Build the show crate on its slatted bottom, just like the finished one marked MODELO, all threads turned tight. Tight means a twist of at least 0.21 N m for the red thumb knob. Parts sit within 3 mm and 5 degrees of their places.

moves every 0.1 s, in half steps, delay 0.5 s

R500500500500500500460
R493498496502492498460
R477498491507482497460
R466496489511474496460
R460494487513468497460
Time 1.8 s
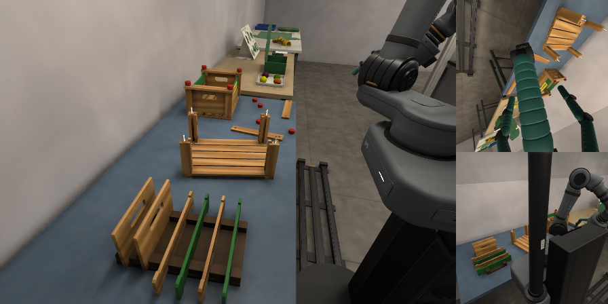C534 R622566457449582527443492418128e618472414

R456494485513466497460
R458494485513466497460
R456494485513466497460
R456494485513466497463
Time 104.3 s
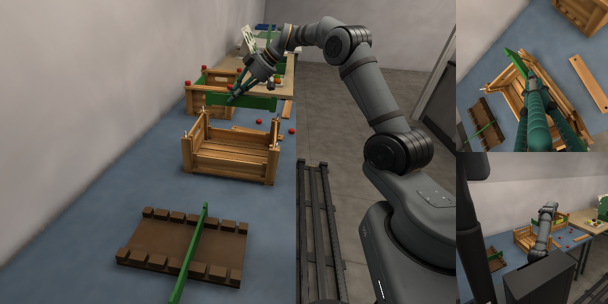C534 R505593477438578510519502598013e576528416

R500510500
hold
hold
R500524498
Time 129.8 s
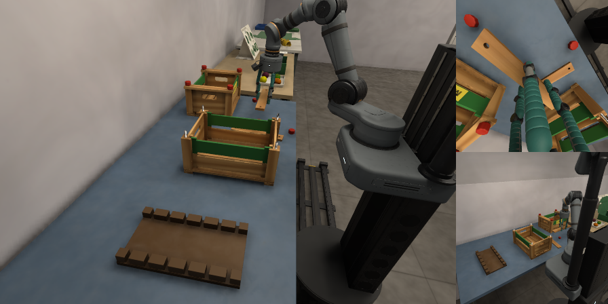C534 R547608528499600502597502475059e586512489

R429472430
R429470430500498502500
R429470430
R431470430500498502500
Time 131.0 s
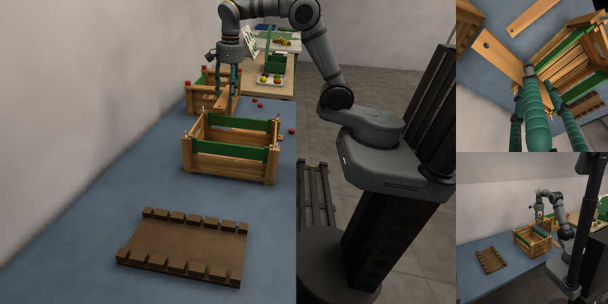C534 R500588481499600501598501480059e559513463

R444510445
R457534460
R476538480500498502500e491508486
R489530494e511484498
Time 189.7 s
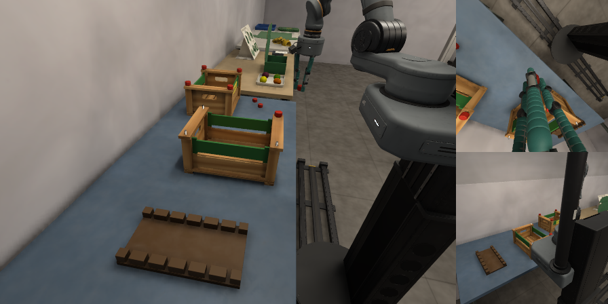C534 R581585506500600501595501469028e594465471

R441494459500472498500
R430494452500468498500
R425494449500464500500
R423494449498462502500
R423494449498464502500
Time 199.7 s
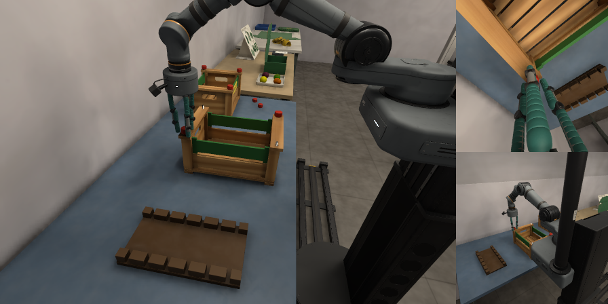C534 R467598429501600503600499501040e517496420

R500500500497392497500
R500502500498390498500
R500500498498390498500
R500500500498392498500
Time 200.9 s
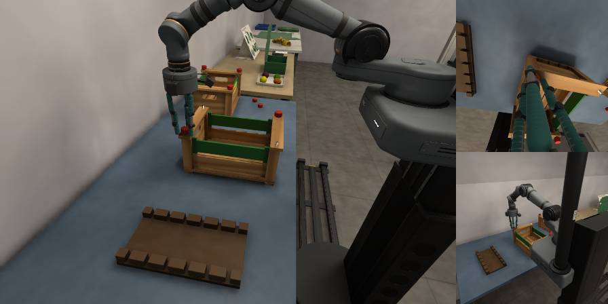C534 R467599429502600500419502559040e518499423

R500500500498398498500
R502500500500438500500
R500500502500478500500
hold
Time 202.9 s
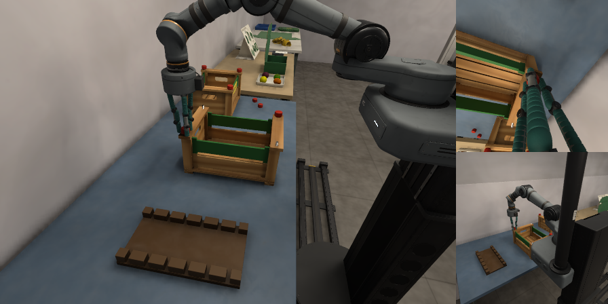C534 R467599429504600502434504425027e518501424

R500500500504610501500
R500500500504612501500
R500500500504610501500
R500500500504608501500
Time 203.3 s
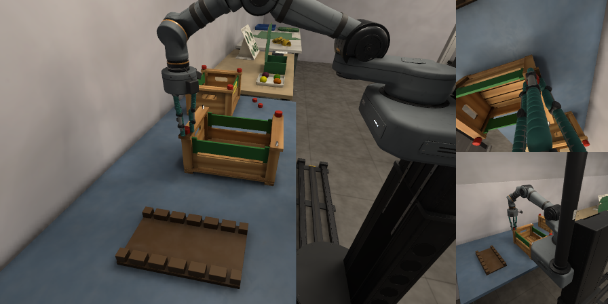C534 R467599429503600500401503486027e518501425

R500500500504608501500
R500500500504608501500
R500500500504608501500
R500500500504610501500
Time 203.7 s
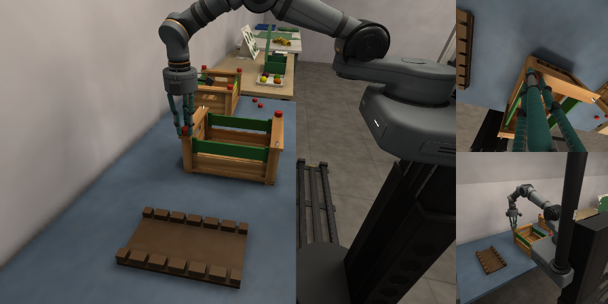C534 R467599429502600499424502564027e519500424

R500500500504610501500
R500500500504608501500
R500500500506608501500
R500500500506610501500
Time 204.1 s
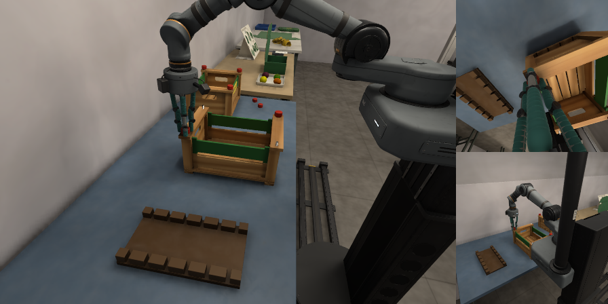C534 R467599429501600499506500600027e518498423

R500500500506610501500
R502500500506610501500
R502500500506608501500
R502500500506608501500
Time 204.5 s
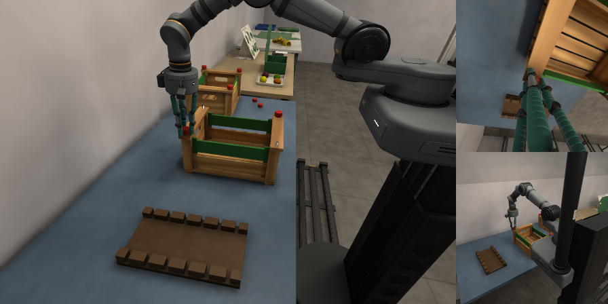C534 R467599429501600500571500570027e518497422

R502500500506610499500e498504491
R502500500506610499500
R502500500506608499500
R502500500506610499500
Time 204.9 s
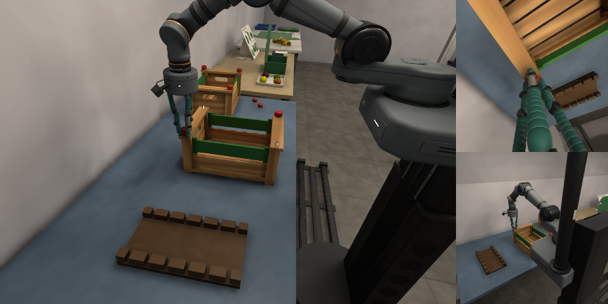C534 R467599429501600501600499494027e517497420

R502500500506610499500
R502500500504602499512
R502500500504562499500
R502500500504522499500
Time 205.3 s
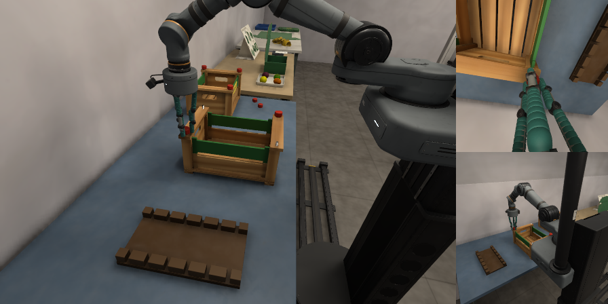C534 R467599429502600501563500422027e517497420

hold
hold
hold
R500500500500490498500
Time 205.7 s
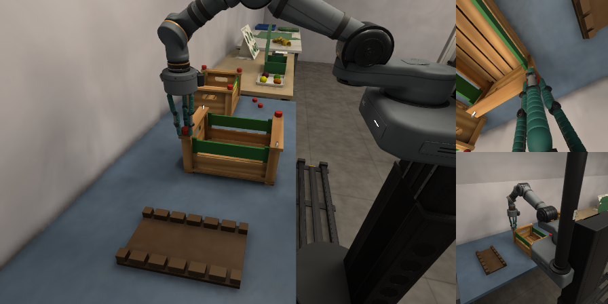C534 R467599429503600501487501401027e516498418

R500500500500452498500
R500500500498412500500
R500500500498394500500
R500500502498392498500
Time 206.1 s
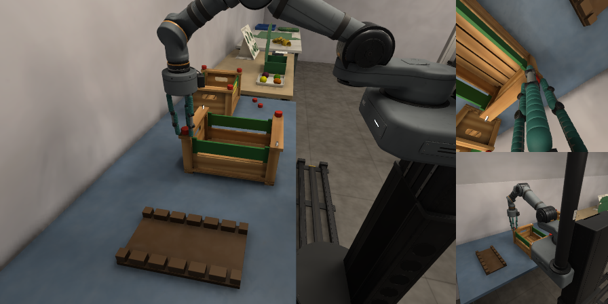C534 R467599429503600502477503403040e516498417

R498498500498392498500
R498500500498392498500
R500500500498392498500
R502500500498390498500
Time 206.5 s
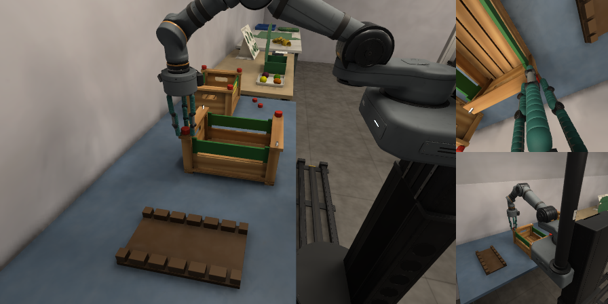C534 R467599429503600503512503401040e516497417

R500500500497392497500
R500500500497392497500
R500500500498390500500
R500500500498390500500
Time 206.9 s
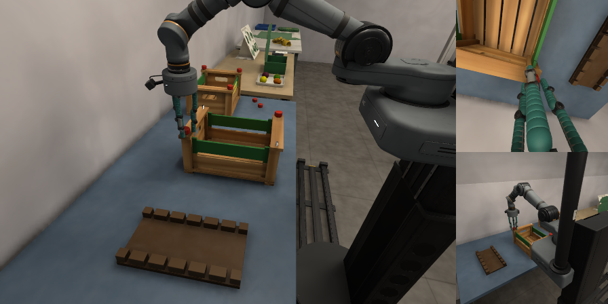C534 R467599429502600504581501442040e517497419

R500500500498392498500
R500500500498392498500
R500500500498392498500
R500500500498392498500
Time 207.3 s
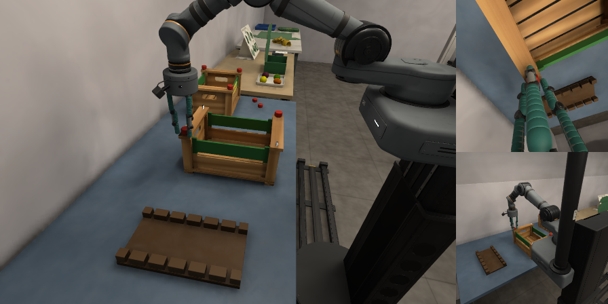C534 R467599429501600503598498521040e517497420

R500500500498390498500
R500500500498390498500
R500500500498392498500
R500500500498392498500
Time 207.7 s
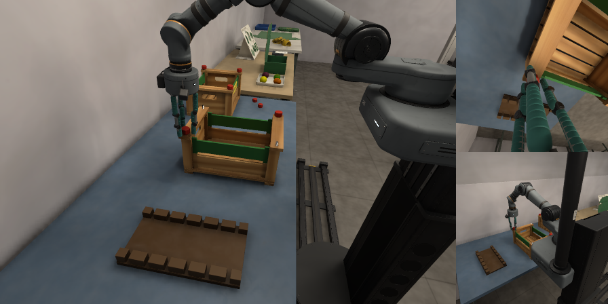C534 R467599429500600502541499591040e518497422

R500500498498390498500
R502502500498392498500
R500500500498392498500
R500500500498390498500
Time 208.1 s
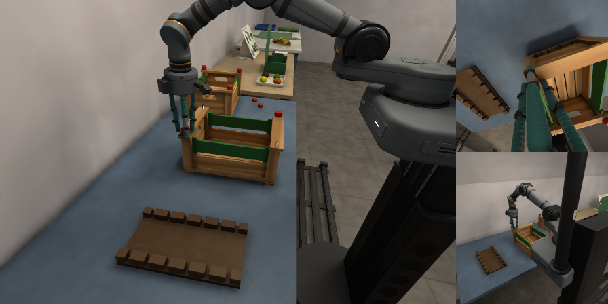C534 R467599429501600501469500595040e519498423

R500500500498390498500
R500500500498392498500
R500500500498392498500
R500500502498398498500
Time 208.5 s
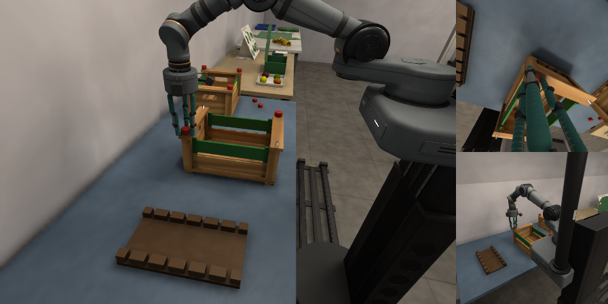C534 R467599429502600500409502541040e518499424

R500500500500436500500
hold
R500500500500498500500
R500500500500500500460
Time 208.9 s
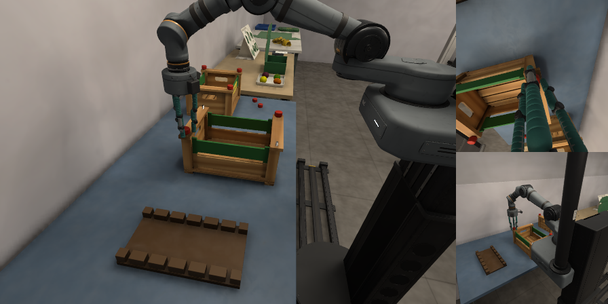C534 R467599429504600501413504451040e518501424

hold
R500500500
hold
hold
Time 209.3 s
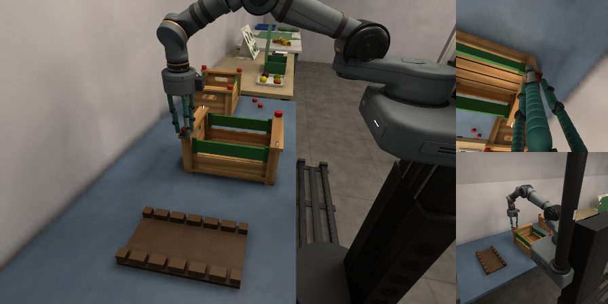C534 R467599429503600502438504422040e518501423

hold
hold
hold
hold
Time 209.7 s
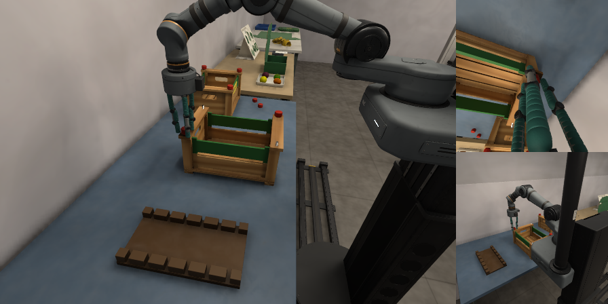C534 R467599429503600502438504422040e518501424

hold
hold
hold
hold
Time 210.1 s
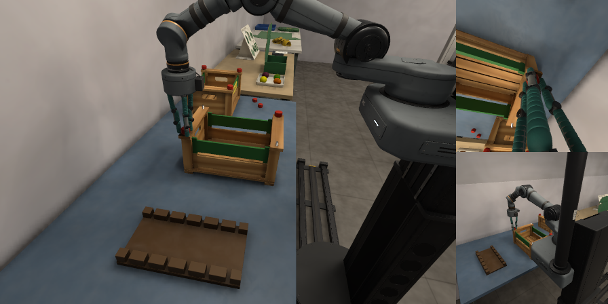C534 R467599429503600502438504422028e518501423

hold
R502500500500548500500
R502500500500594500500e501506506
R502500500502608502500
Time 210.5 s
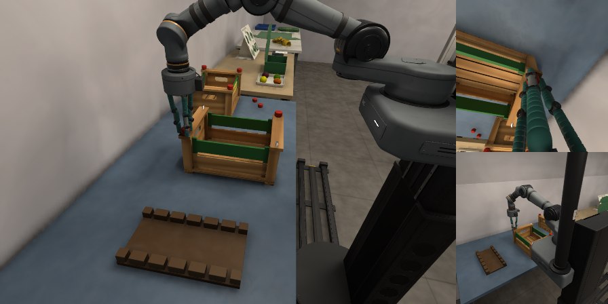C534 R467599429503600502438504422028e518501423

R502500500502608502500
R502500500502610502500
R500500500504610501500
R500500500504610501500
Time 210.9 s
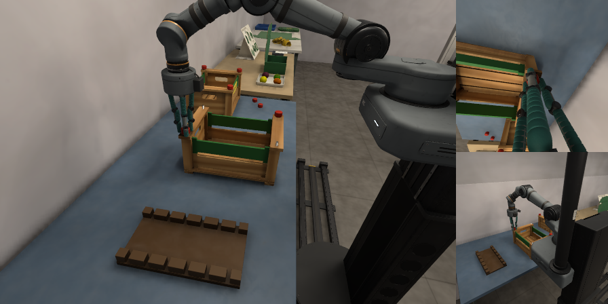C534 R467599429504600501421504439027e518501424

R500500500504608501500
R500500500504608501500
R500500500504608501500
R500500500504610501500
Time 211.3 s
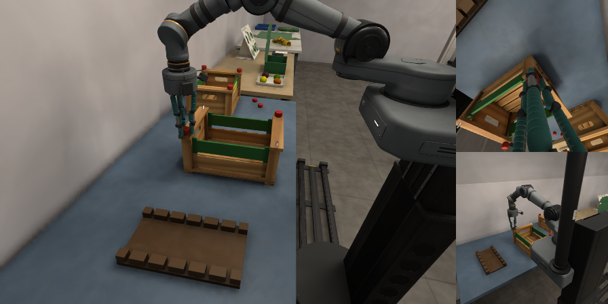C534 R467599429503600499404503528027e518501425

R500500500504610501500
R500500500504608501500
R500500500504608501500
R500500500504610501500
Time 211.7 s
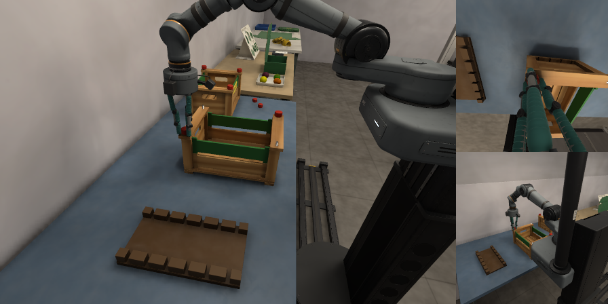C534 R467599429501600499447502585027e518499424

R500500500504610501500e501498494
R500500500504608501500
R500500500506608501500
R500500500506610501500
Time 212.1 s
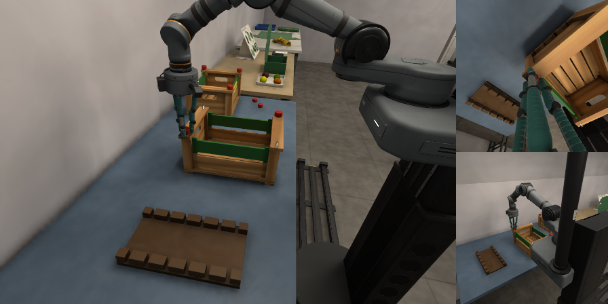C534 R467599429500600500537500593027e518497423

R500500500506610501500
R502500502506610501500
R502500502506608501500
R502500500506608499500
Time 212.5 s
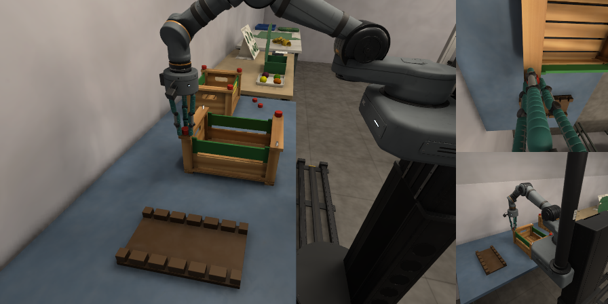C534 R467599429501600501594499535027e518497422

R502500500506608499500
R502500500506610499500
R502500500506610499500
R502500500506608499500
